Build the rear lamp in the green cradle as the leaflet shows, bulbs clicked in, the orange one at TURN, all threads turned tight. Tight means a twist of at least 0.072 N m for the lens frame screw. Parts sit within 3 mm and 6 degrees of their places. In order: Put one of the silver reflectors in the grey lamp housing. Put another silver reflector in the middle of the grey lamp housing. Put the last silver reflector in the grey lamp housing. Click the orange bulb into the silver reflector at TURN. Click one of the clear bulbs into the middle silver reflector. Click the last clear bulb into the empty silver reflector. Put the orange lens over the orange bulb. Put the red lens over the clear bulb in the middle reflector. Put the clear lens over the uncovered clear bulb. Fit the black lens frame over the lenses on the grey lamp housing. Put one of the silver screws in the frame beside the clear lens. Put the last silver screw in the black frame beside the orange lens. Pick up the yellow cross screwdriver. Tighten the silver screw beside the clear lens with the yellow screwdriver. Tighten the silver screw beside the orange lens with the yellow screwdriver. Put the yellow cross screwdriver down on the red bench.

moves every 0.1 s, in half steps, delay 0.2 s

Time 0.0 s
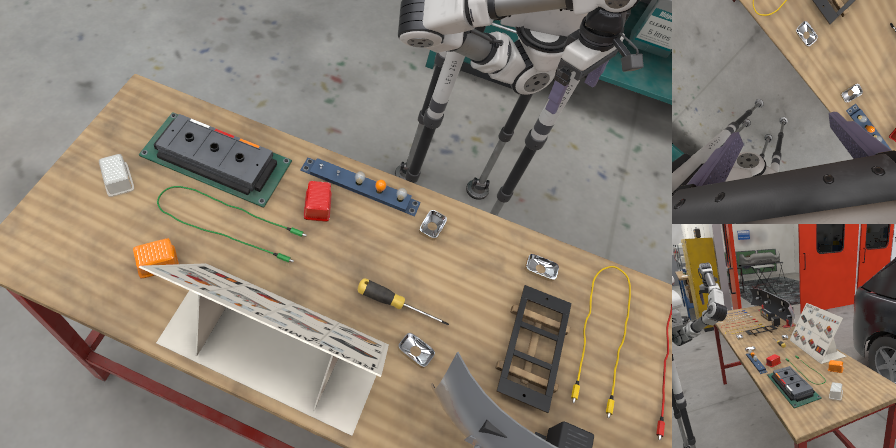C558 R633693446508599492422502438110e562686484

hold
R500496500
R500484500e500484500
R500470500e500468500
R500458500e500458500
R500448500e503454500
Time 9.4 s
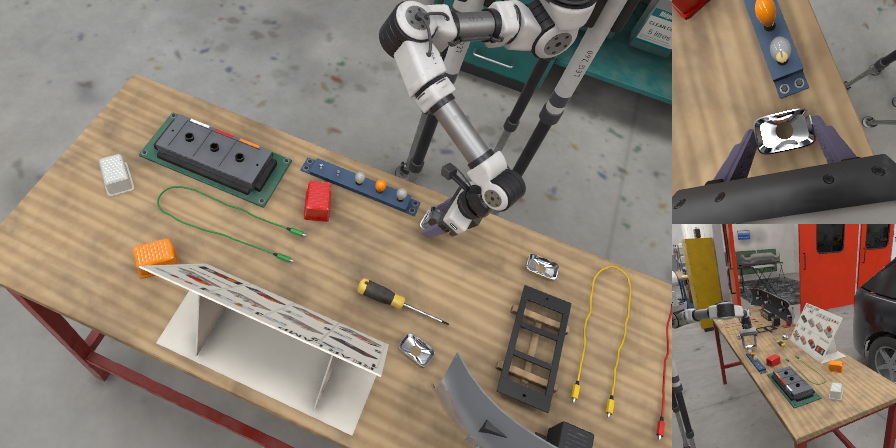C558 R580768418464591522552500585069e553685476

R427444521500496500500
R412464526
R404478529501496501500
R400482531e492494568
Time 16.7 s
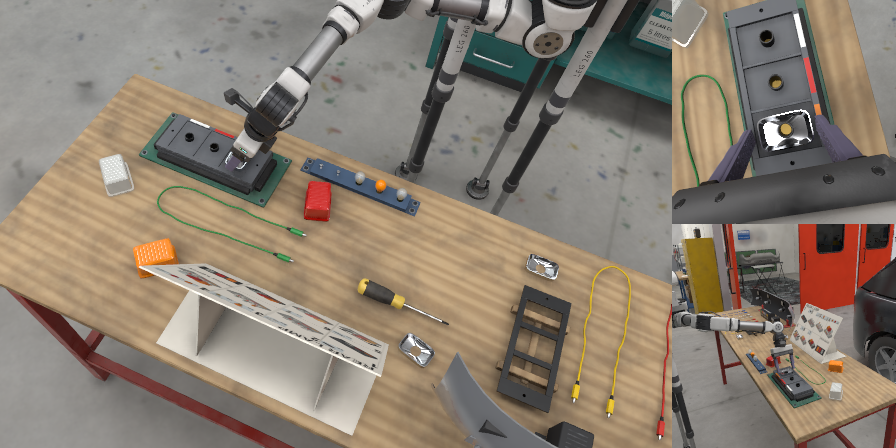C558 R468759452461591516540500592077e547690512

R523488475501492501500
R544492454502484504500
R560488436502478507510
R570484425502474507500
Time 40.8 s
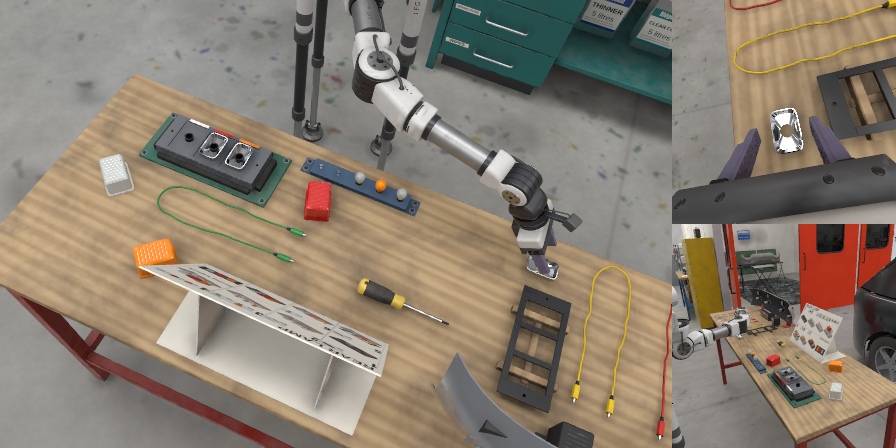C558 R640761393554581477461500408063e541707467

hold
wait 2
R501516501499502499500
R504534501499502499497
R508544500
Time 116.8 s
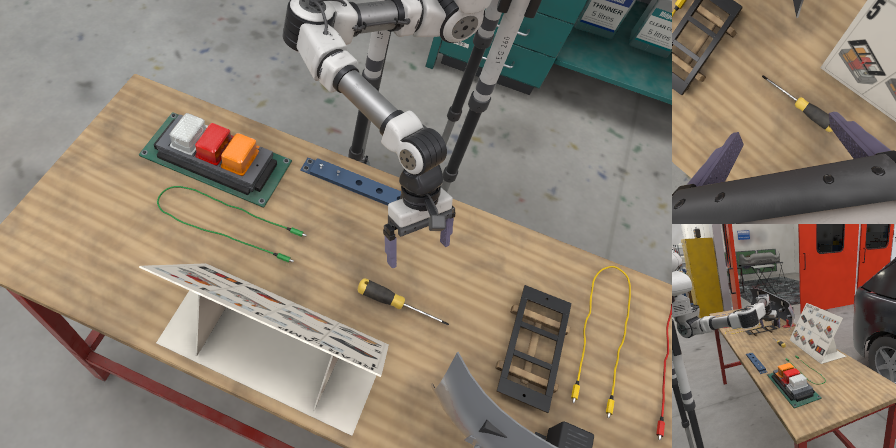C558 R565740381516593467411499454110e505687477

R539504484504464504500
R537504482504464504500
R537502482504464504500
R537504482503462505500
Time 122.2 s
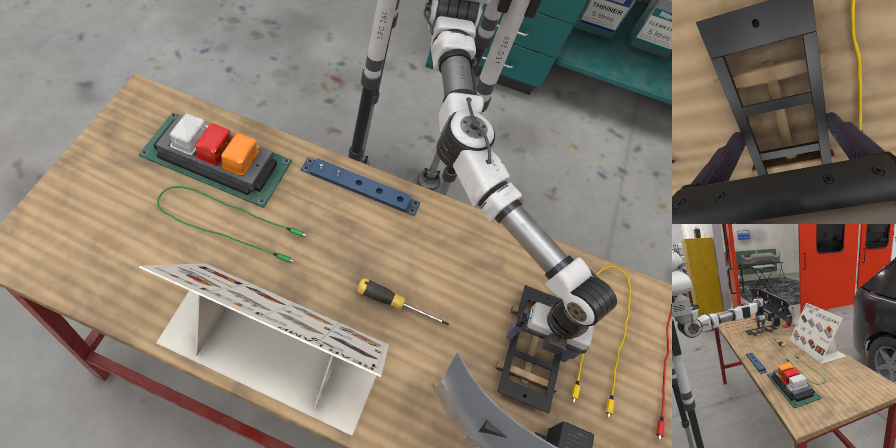C558 R628770347500600500592500461103e582705424

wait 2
R500486500
R500474500
R500464500
R499464501
R493476505500506500500
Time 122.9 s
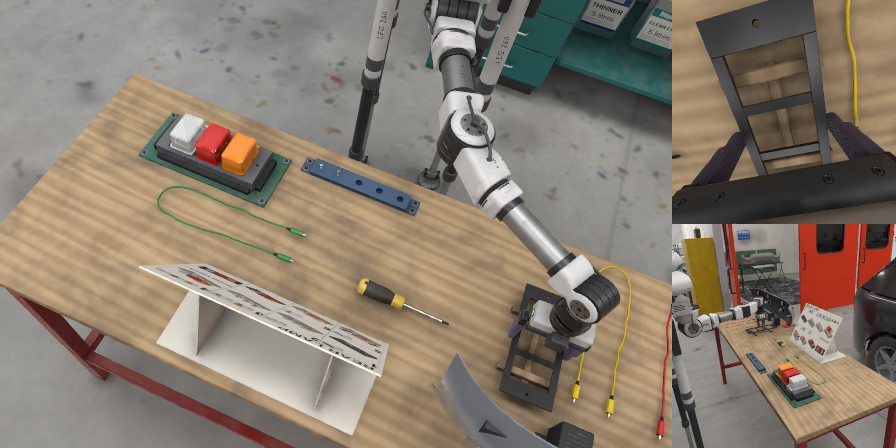C558 R628766347500600500592500461103e581703424

R484490509500512500500
R468494517500522500500
R458492526500530500500
R451490531500536500500
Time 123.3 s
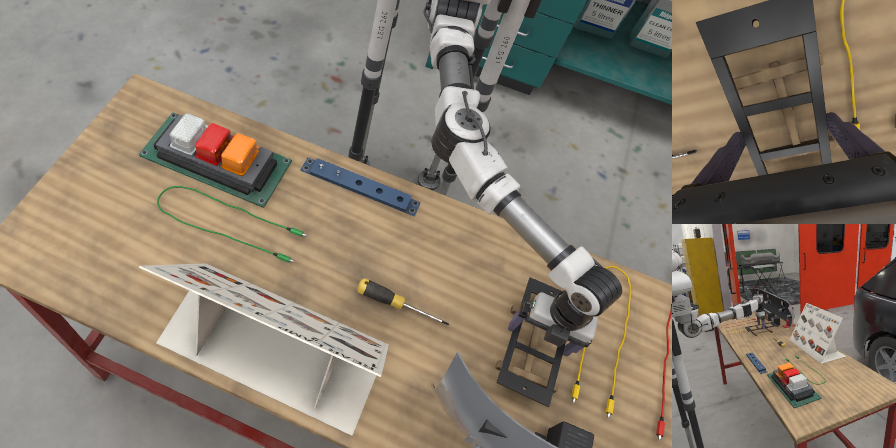C558 R625762349500600500588500453103e575700425

R448488531500538500500
R448488531500538500500
R448490531501536499500
R448490531501536499500
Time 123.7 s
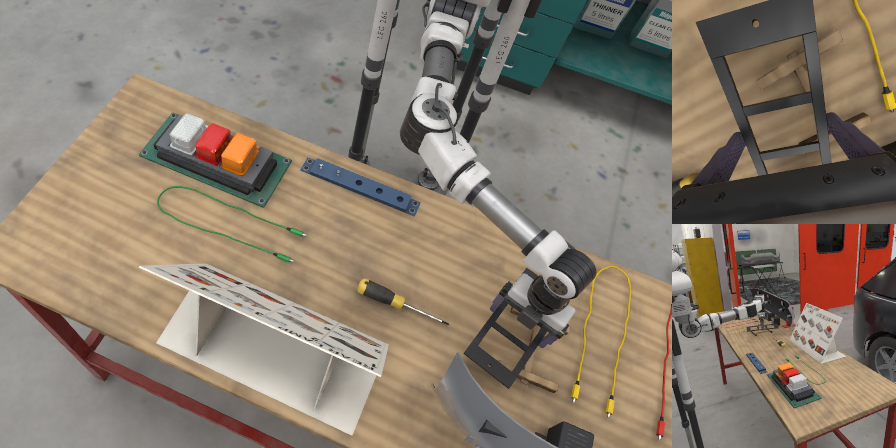C558 R615760355500600499574500433103e563698427

R448490531500538500500
R448488531501538501500
R448488531501538501500
R448490531500538500500
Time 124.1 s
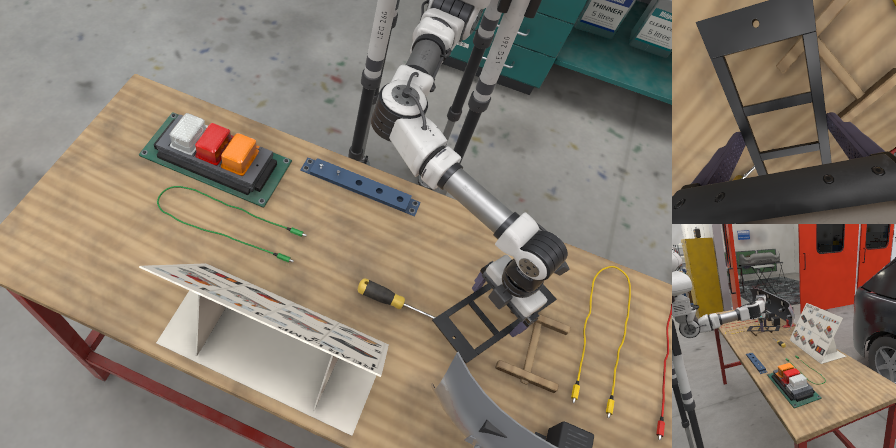C558 R603758362500600499552499415103e549696433

R448490531500538500500
R448490531501538499500
R448490531500538500500
R448488531500536500500
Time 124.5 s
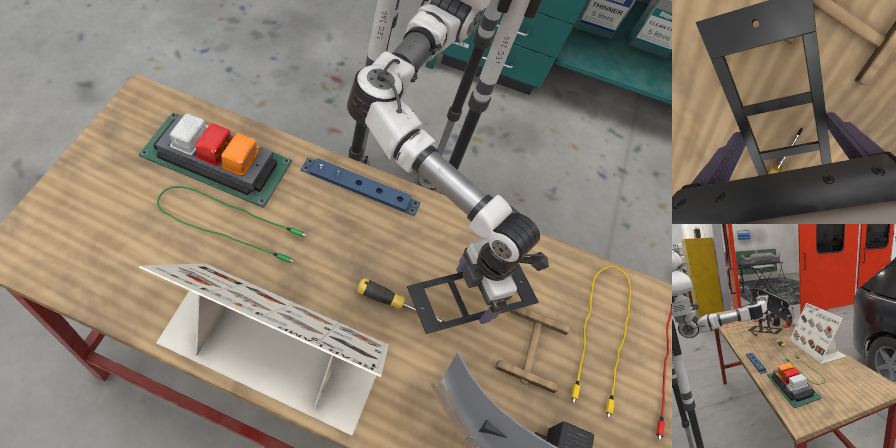C558 R592755369500600499526499403103e537693439

R449488530500536500500
R449490530500538500500
R448490531500538500500
R448490531501538499500
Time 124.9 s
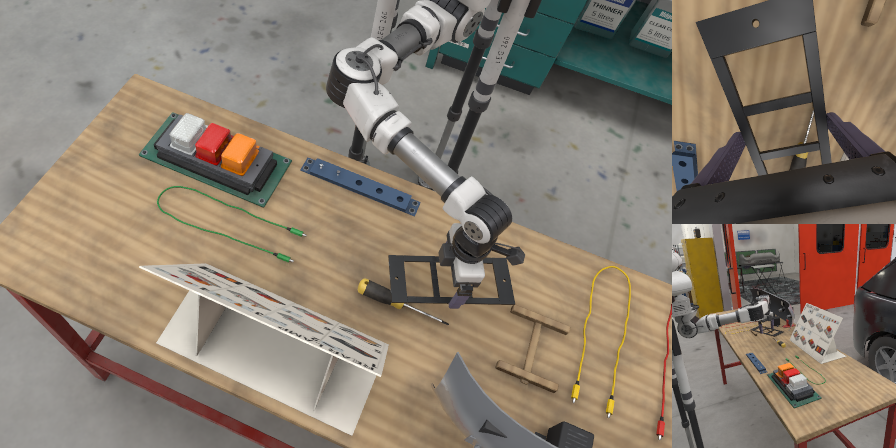C558 R581753375500600499497499400103e527691447

R448492531501538499500
R448494531501536501500
R448494531501536501500
R448494531500538500500
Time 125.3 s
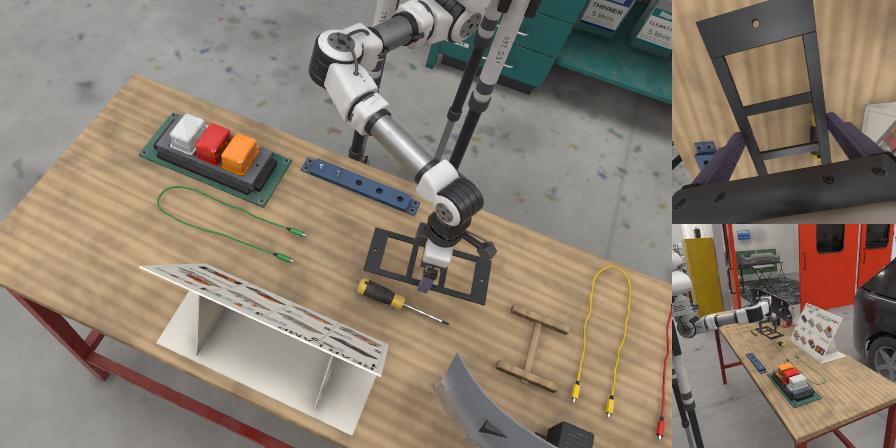C558 R569751382500600499469500405103e518689456

R448494531500538500500e468498544
R447494533500538500500
R447496533500538500500
R448496531500538500500
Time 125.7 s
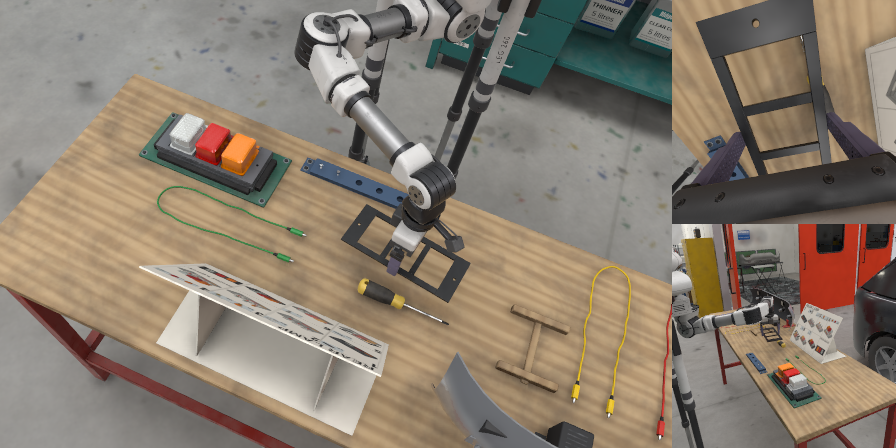C558 R558750389500600499443500418103e511687465

R448494531500536500500
R448494531501536501500
R448496531501538501500
R446496530500538500500
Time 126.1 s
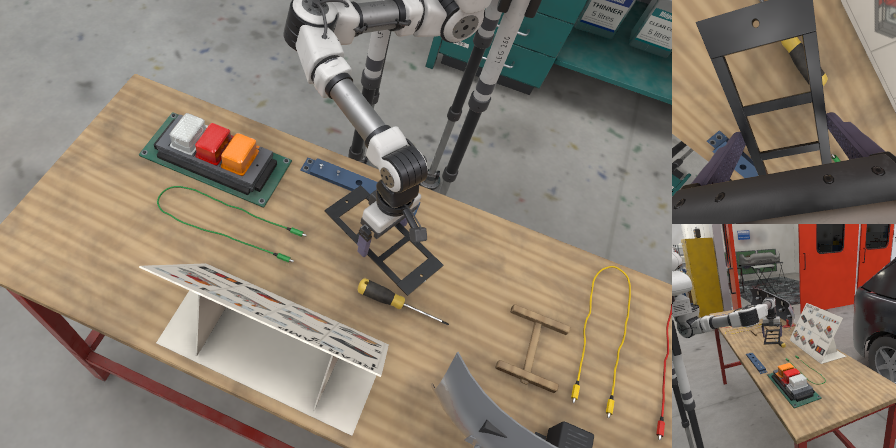C558 R545749397500600499420500440103e505685478

R445494531500538500500
R448494531500538500500
R449496532500536500500
R448496531500536500500
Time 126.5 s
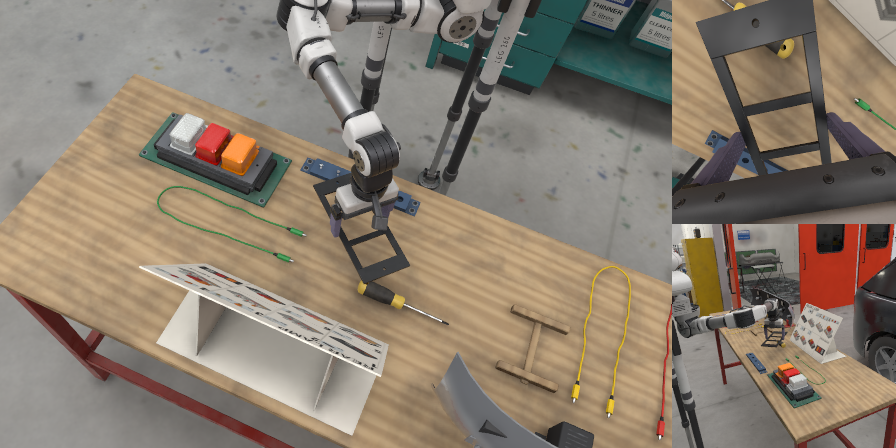C558 R534748403500600500407500462103e502684486

R446494530500538500500
R447494533500538500500
R447496533500538500500
R448496531500538500500
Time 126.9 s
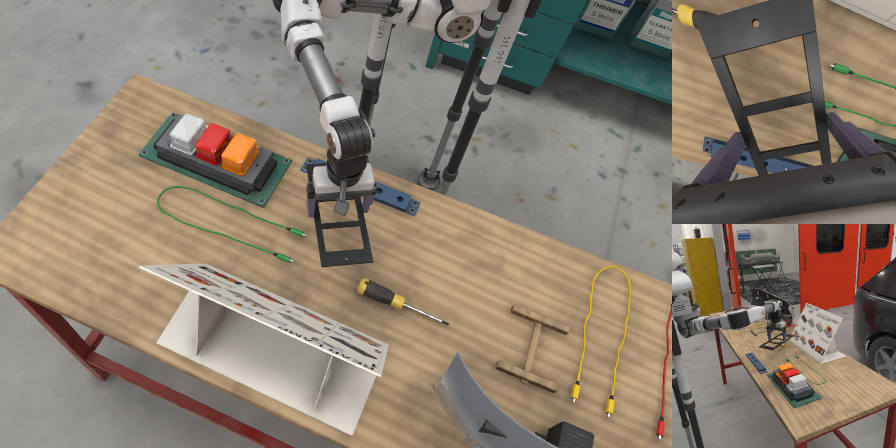C558 R522747410500600499400500493103e499682498

R448496531500538500500
R448494531500538500500
R448494531500538500500
R448496531501536501500
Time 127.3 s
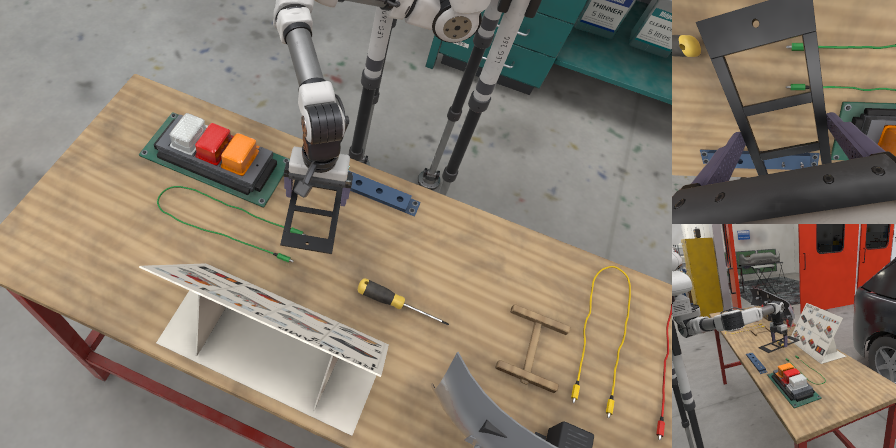C558 R512746416500600499402500518103e498681505

R448496531501536501500
R448496531500538500500
R448498531500538500500
R448498531500538500500
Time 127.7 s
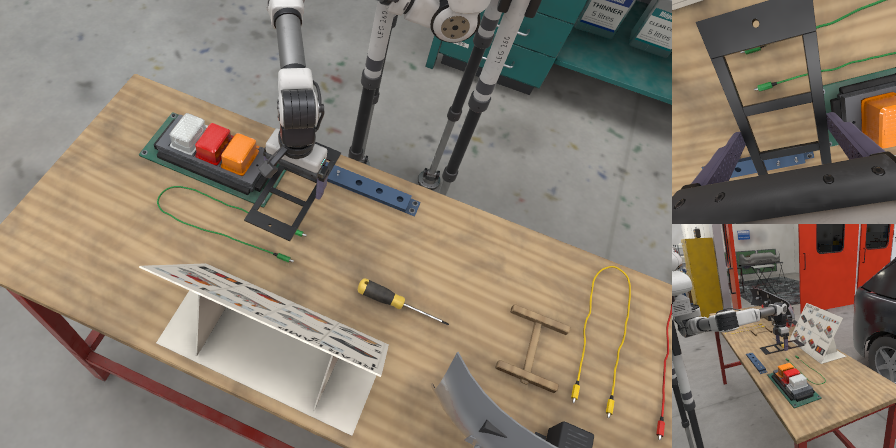C558 R500745423500600500411500545103e498679513

R446498530500538500500
R447500533500538500500
R448502531500536500500
R448500531500536500500
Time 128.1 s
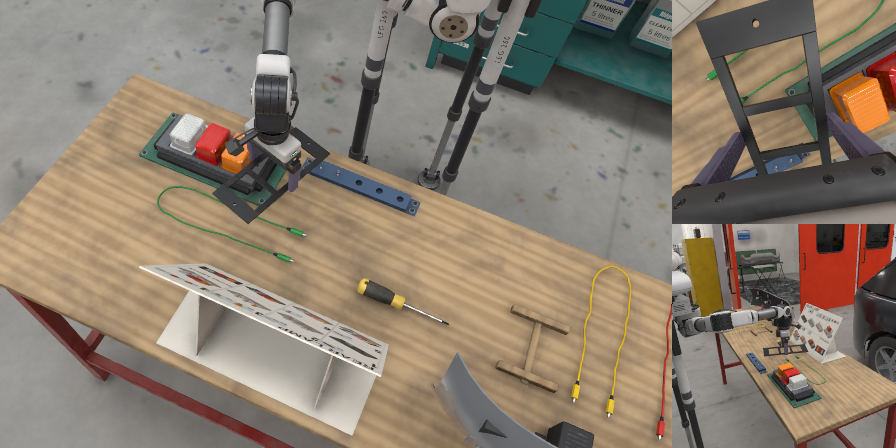C558 R487745431500600500430500572103e499678521

R448500531500538500500
R447502533500538500500
R448502531501538501500e501506517
R448500531501538501500
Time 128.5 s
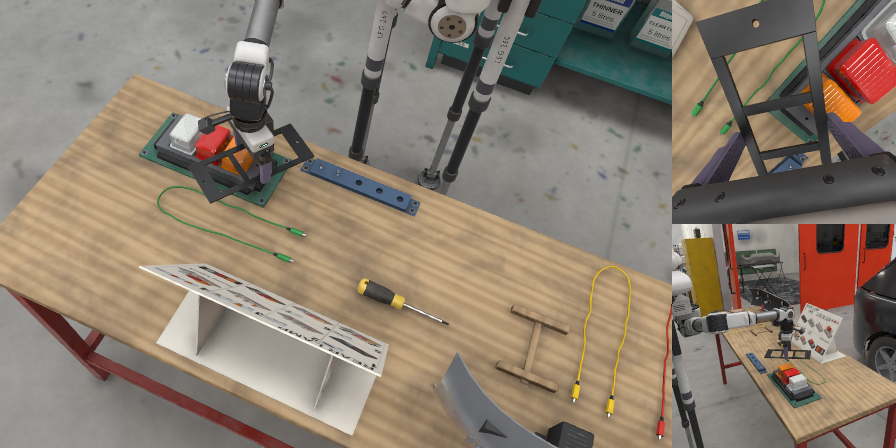C558 R476745438500600499453501588103e499678525

R448500531500538500500
R448500531499536501500
R448502531499536501500
R447502533500538500500
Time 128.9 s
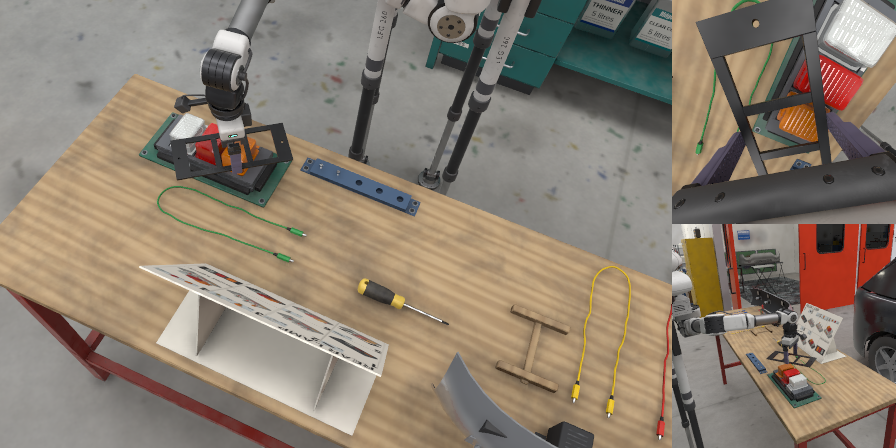C558 R465745444500600500477500597103e499679527

R448502531500538500500
R446500530500538500500
R446500530501538501500
R448500531501538501500
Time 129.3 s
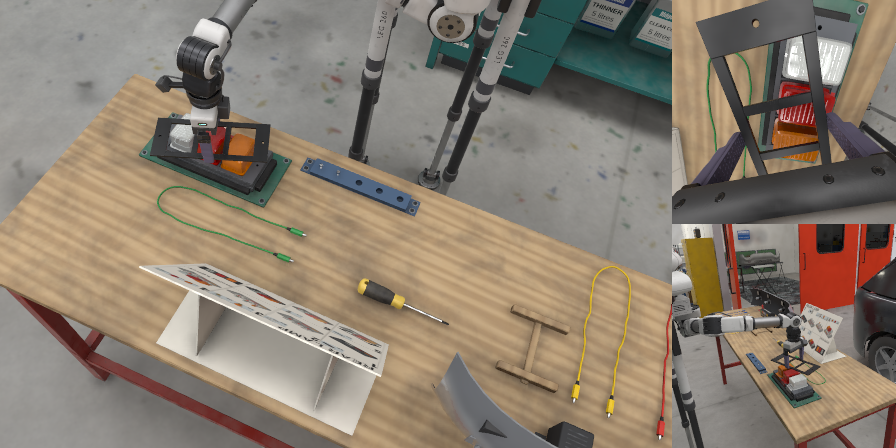C558 R452746452500600499509501600103e499680529

R449502530500536500500
R458508526500530500500
R469514520500522500500
R482510511501512501500
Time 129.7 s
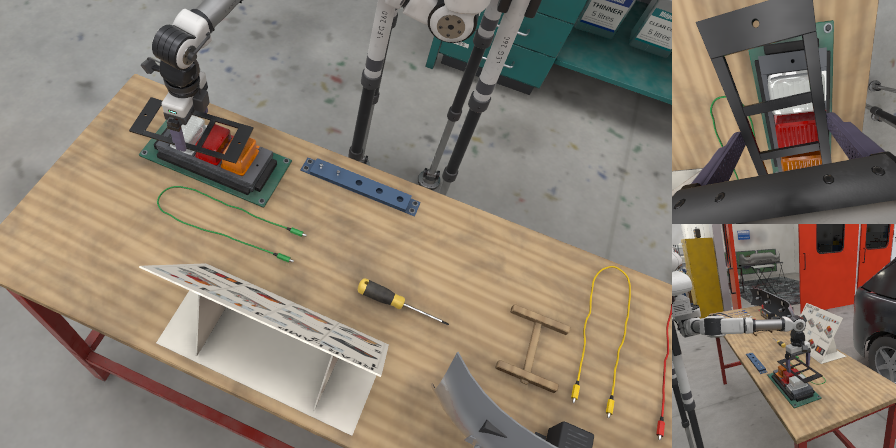C558 R443746457500600499533501595103e499681529

R495504503
hold
hold
R513500498
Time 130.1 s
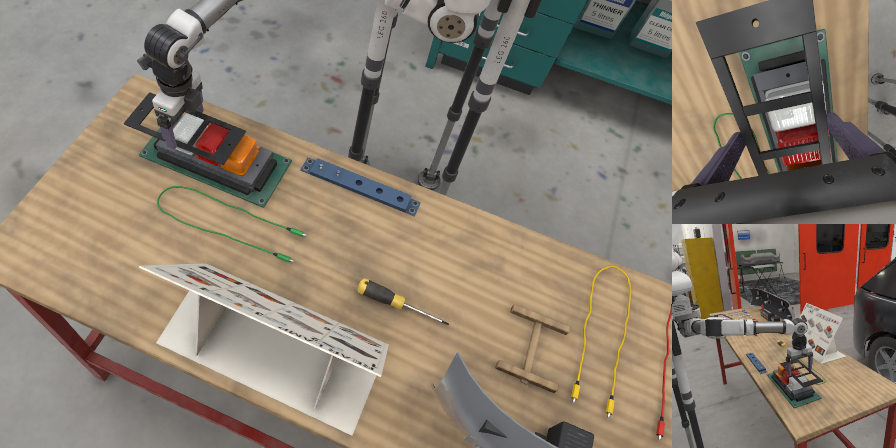C558 R440748459500600500540500592103e498682528

R528502498
R545506498
R555508496
R549510496
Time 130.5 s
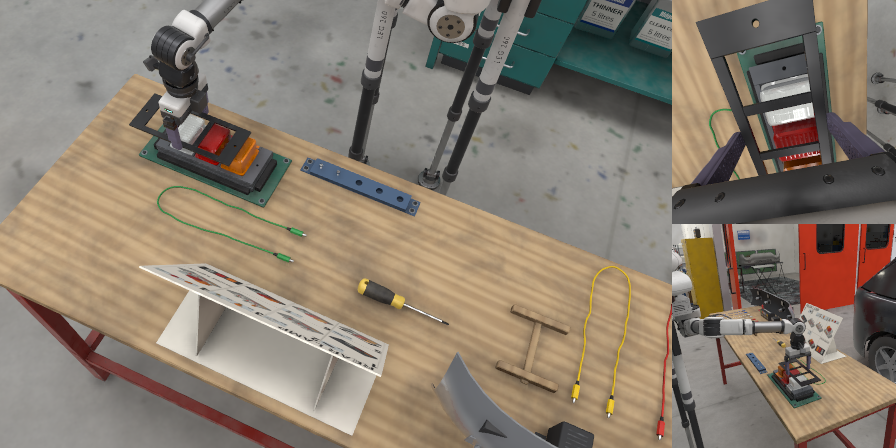C558 R444749459499600500540500592103e499681530

R538512497500502500500
R523516499
R511520499
R503528500
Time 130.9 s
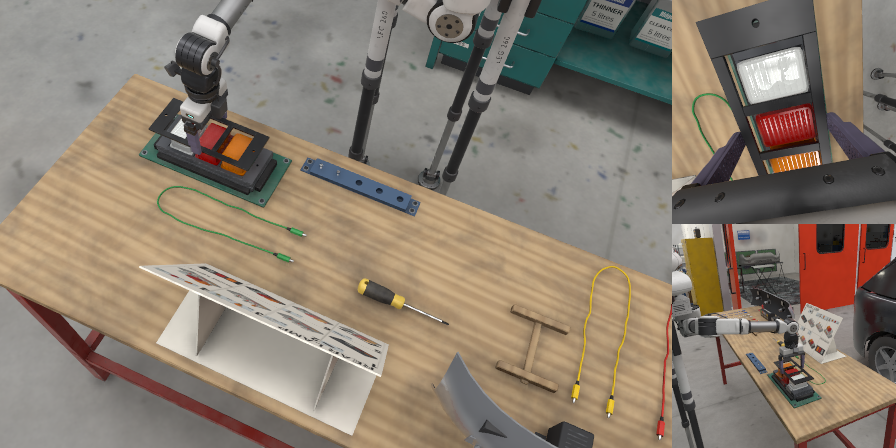C558 R453751458499600500541500591103e500679534

R500536500
R500540500
R500538500
R501526499
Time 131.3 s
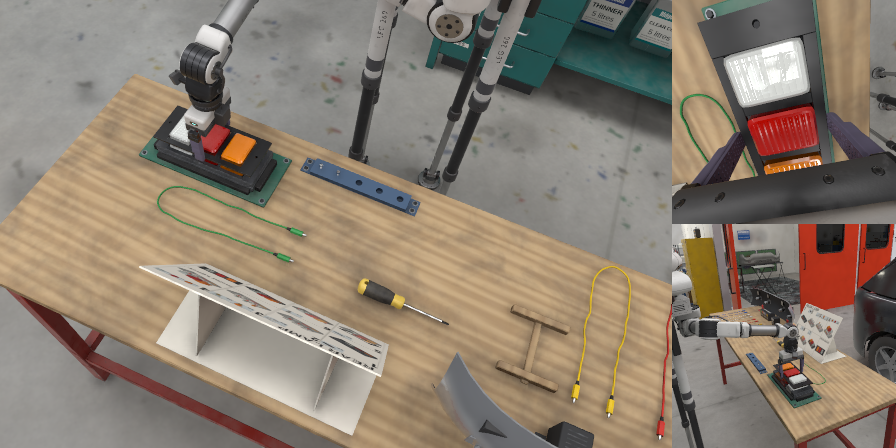C558 R454758458499600500541500591104e500682535

R500516500
hold
R500502500
R500500500
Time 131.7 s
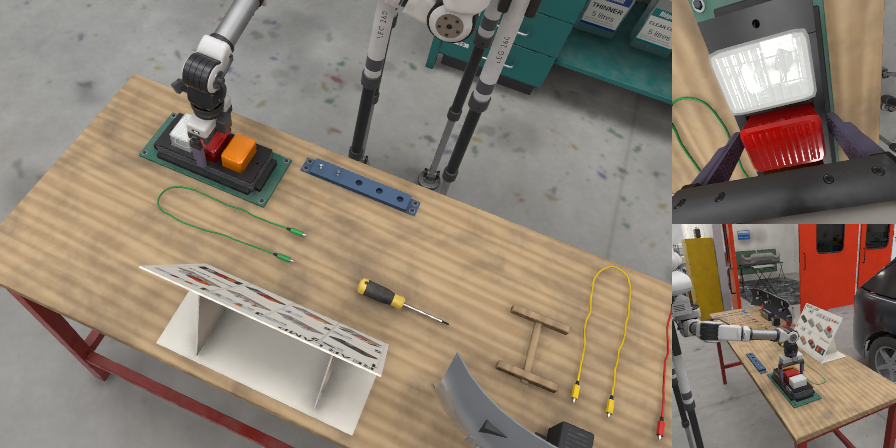C558 R454763458499600500541500591104e499685534

hold
hold
hold
R500500500499500499510
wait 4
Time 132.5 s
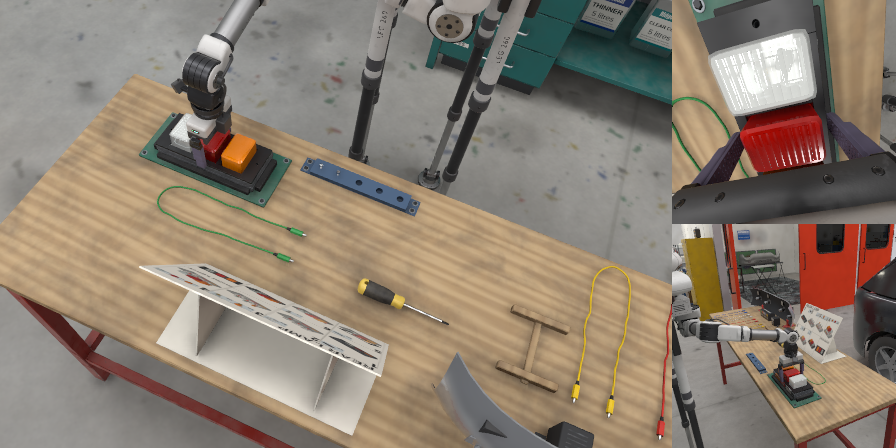C558 R454763458499600500541501591103e499685535

hold
R500476500
R500452500
R501436501
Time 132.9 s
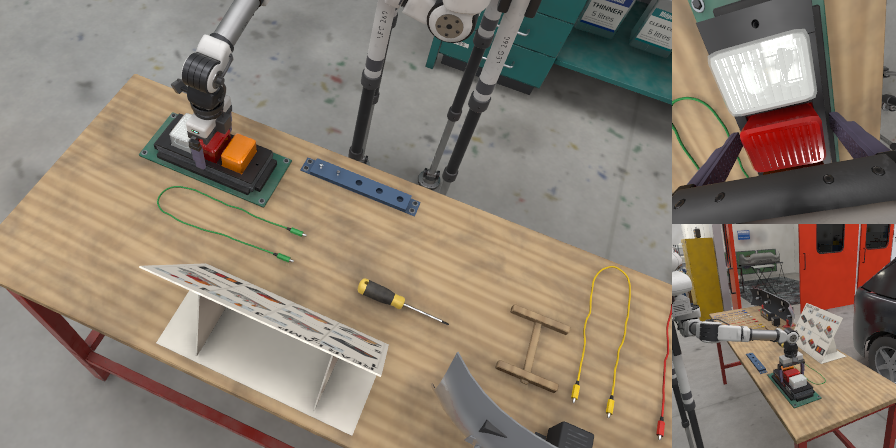C558 R454761458500600500541501591110e499684535

R503436500
R513460498
R528484498
R554494497
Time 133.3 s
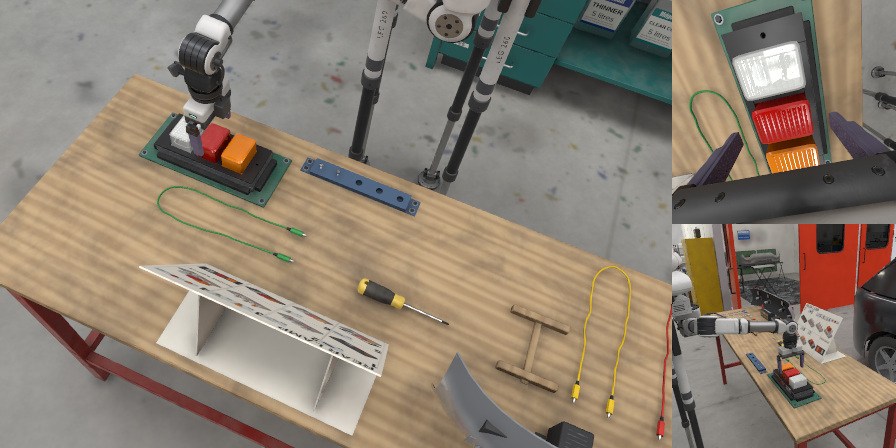C558 R455749458499600500541501591110e501678535

R579494496
R595496493e514480526
R600498493500500500460e510494525
R600502493500498500460e507500522
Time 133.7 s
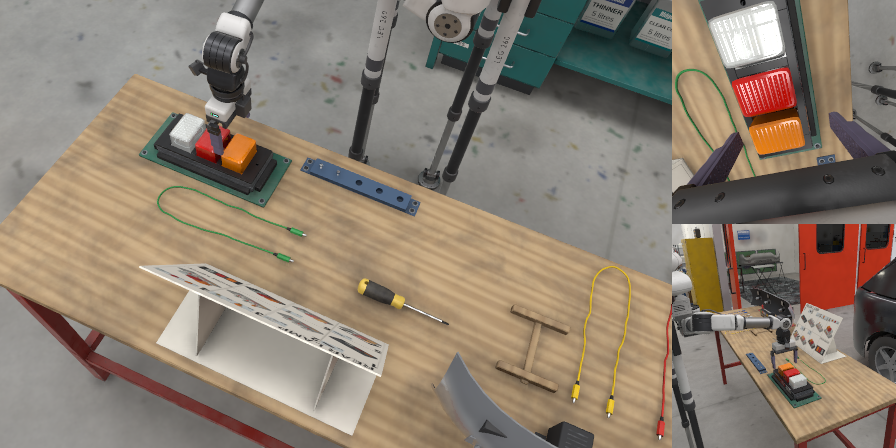C558 R471748457499600500541501591110e504673540

R600506493501498499460e505500515
R602512492500500497500e498520511
R600516493e495524509
R597520493499500499460e496510499
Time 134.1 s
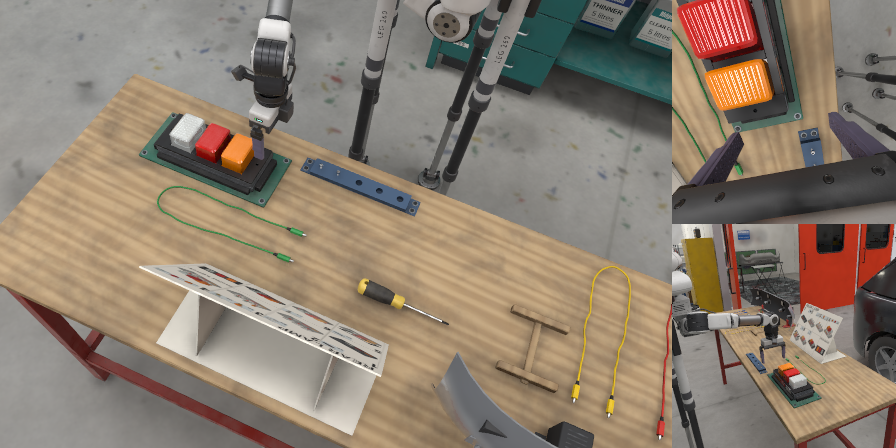C558 R490749456499600500540500592102e505673543

R595524493500500500460e495500488
R580532494500500500460
R558538495501500499473
R532538497
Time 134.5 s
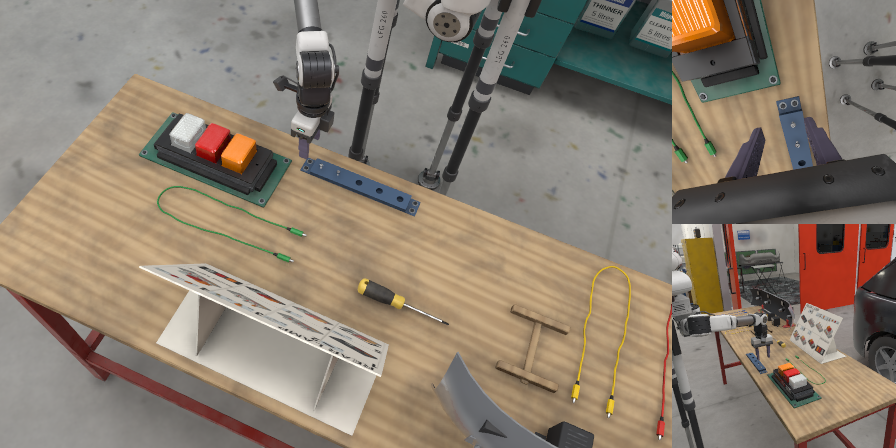C558 R513755454499600500540501592037e504676542

R511532499
R501518499
hold
hold
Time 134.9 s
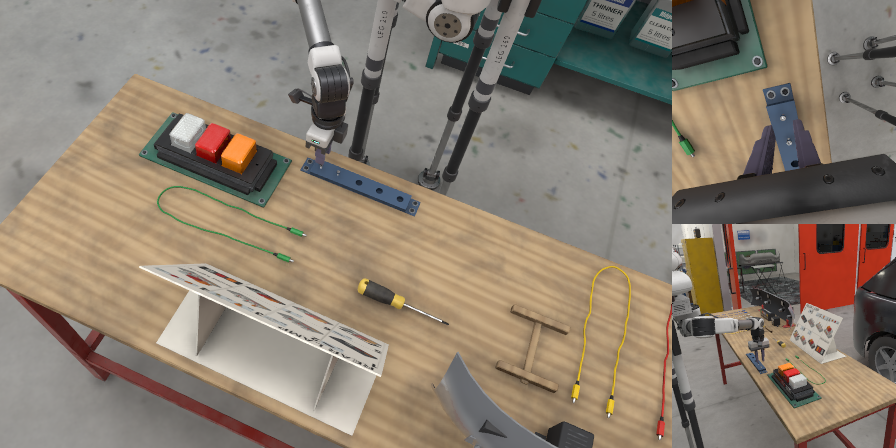C558 R517761454500600500540500592024e502678540

hold
R500512500
R499524499499500499497
R499532499
R499532501
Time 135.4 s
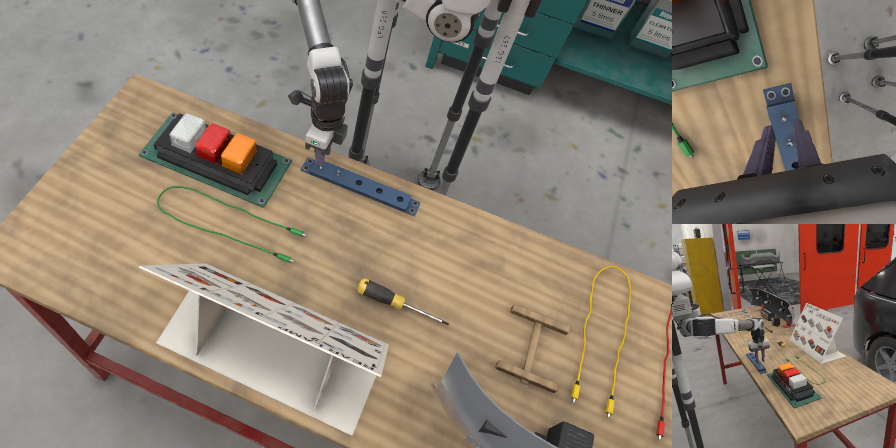C558 R517763454500600500540500592024e502679540

R500524500
R500516500
R500508500501498501497
hold
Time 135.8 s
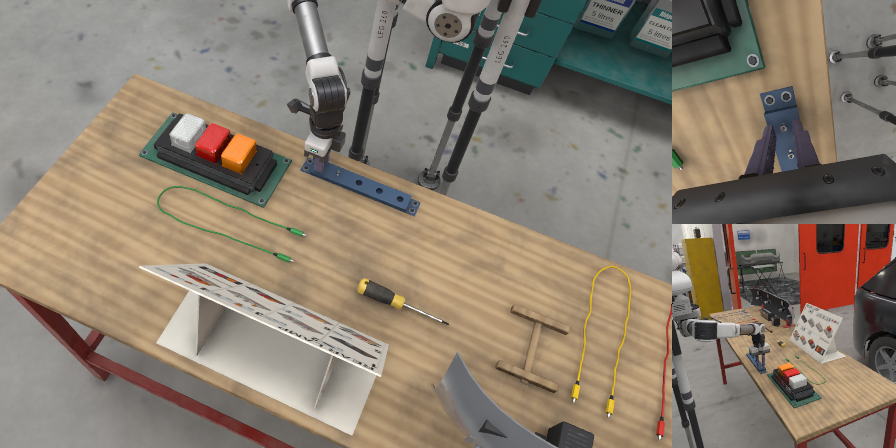C558 R516769454501600499540500592021e501683539

R500500500500500500500
R500500500500500500497
hold
R500500500500500500497
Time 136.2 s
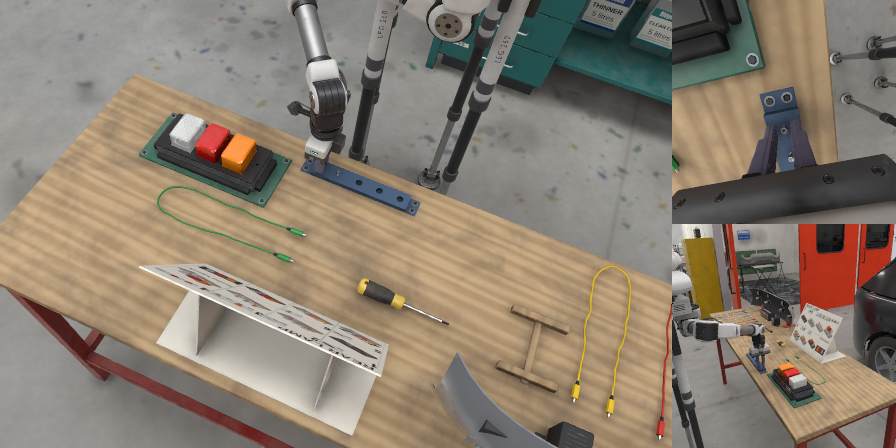C558 R516770454500600500540500592015e500683538

hold
R500500500500500500497
hold
R500500500500500500497
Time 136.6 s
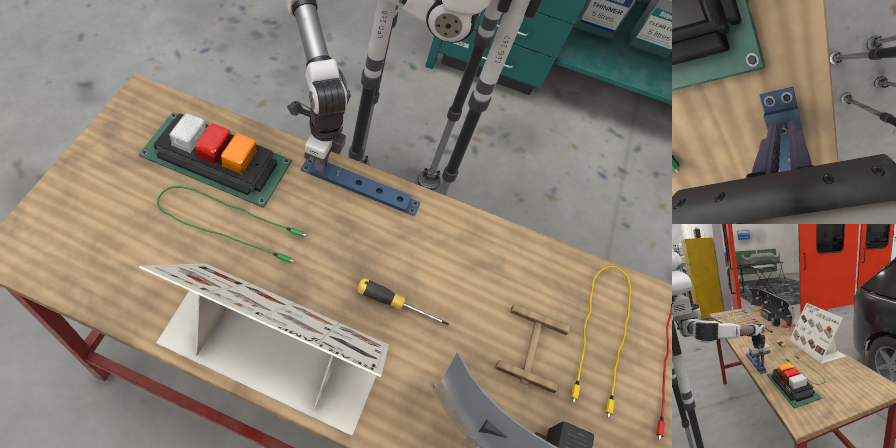C558 R516770454500600500540500592012e500683538

hold
hold
hold
R500488500
R500474500
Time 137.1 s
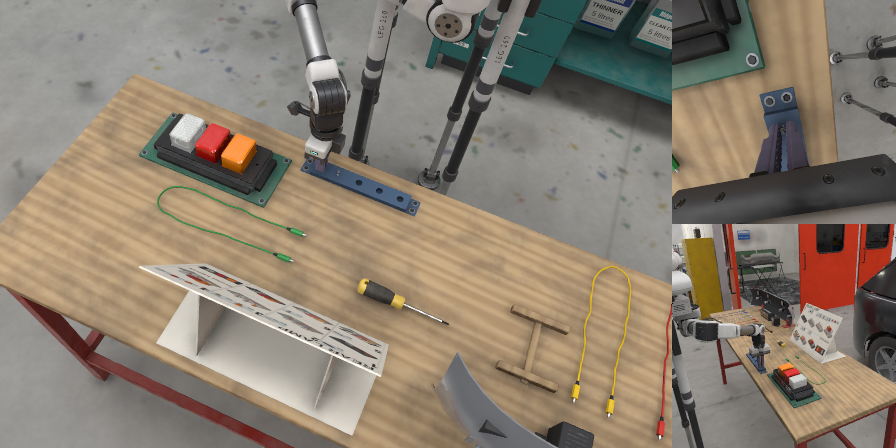C558 R516770454500600500540500592008e500683538

R500468500
R499466501
R490468502
R478468504
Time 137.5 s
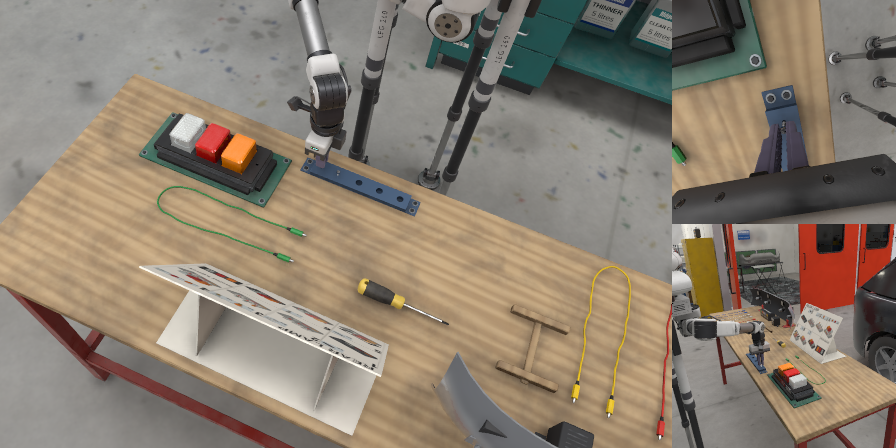C558 R516765454500600500540500592008e502680540

R459452506
R442434510
R433424512
R430424512e514484520
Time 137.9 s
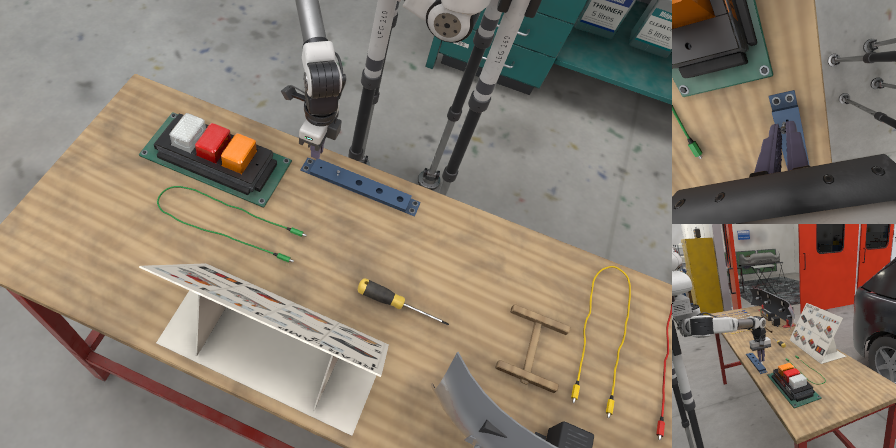C558 R512757454500600500540500592008e503677542

R424430513
R420438514
R414446515
R410456516
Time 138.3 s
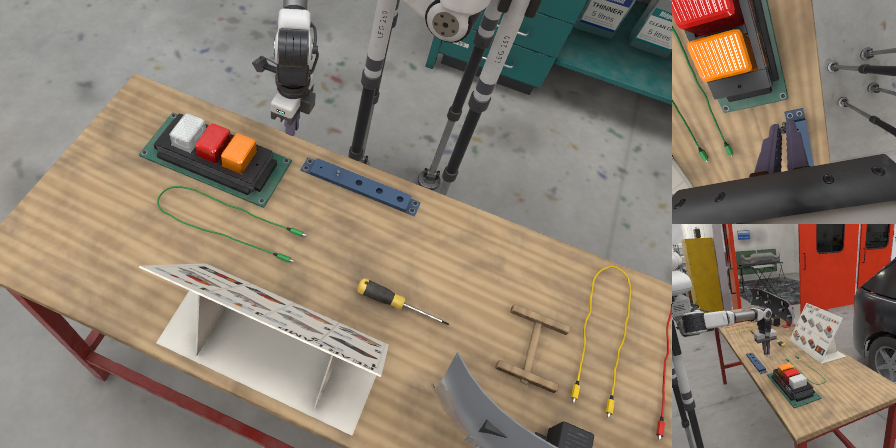C558 R494739458500600500540500592008e507672547

R405464517
R402472517
R398480518
R395484518
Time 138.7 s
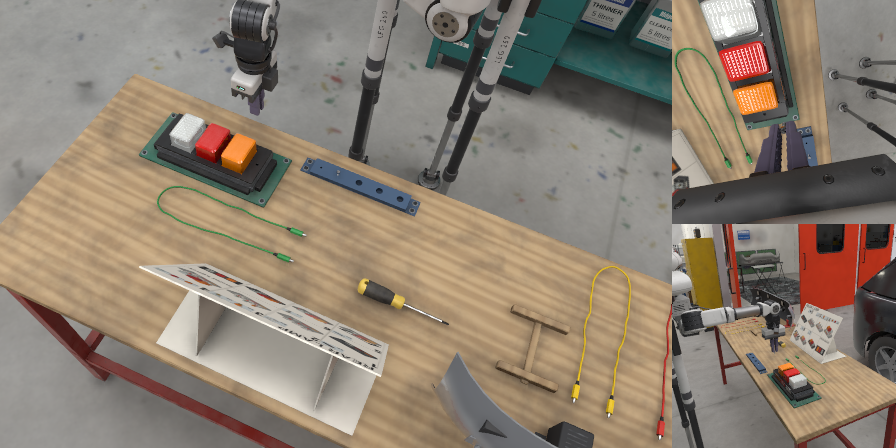C558 R474730461501600500539500592008e506671545

R395490518
R399494517
R407508516
R419524513
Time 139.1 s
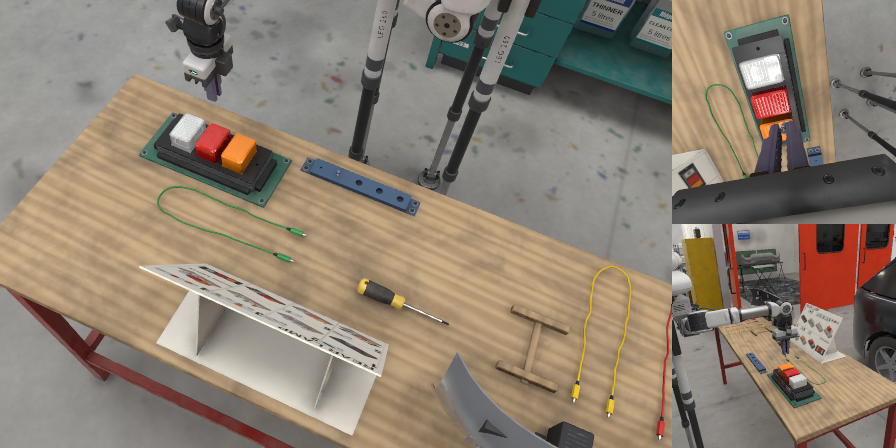C558 R451726465501600499539500592008e503674538

R433544512
R444560509
R458580505
R470592503
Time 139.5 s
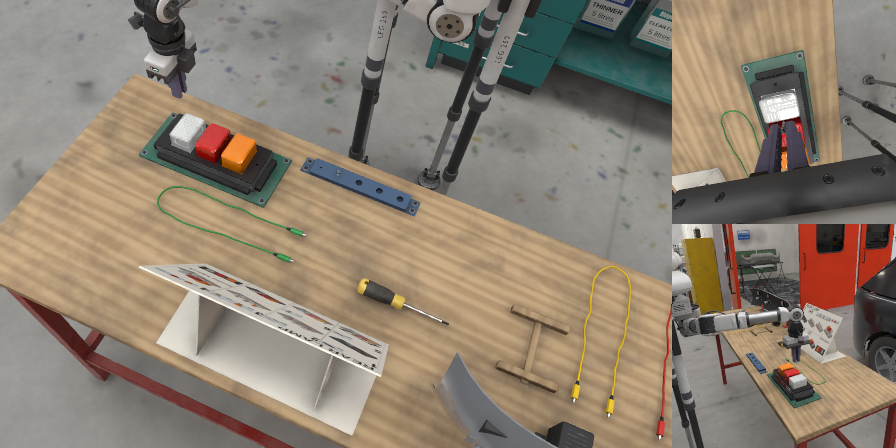C558 R436731468501600500539500592008e500679532

R482586502
R490568502
R497538500
hold
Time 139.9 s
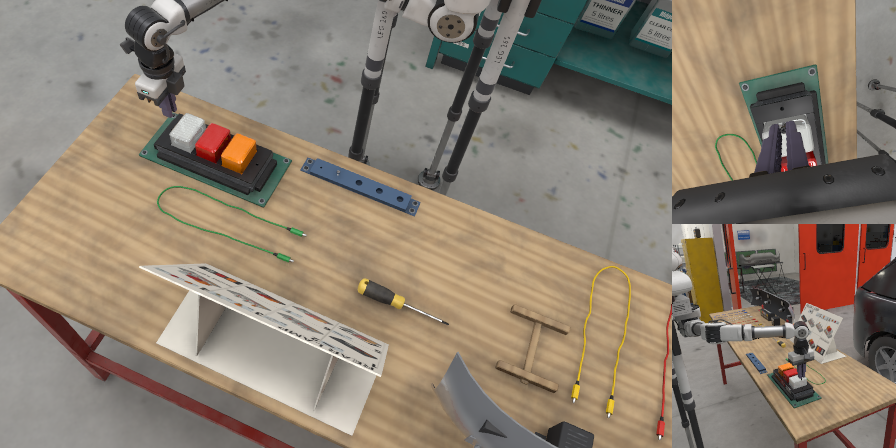C558 R429749469500600500539500592008e497689529

R500500500
hold
hold
hold
R499504501
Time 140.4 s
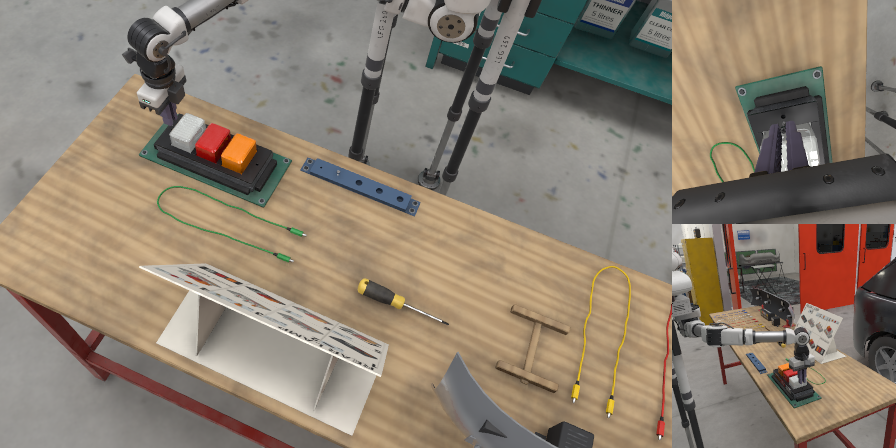C558 R429754469500600500540500592008e497691529

R497510500500502500500
R497516500
R499518499
R500516500501500499500
R500514500
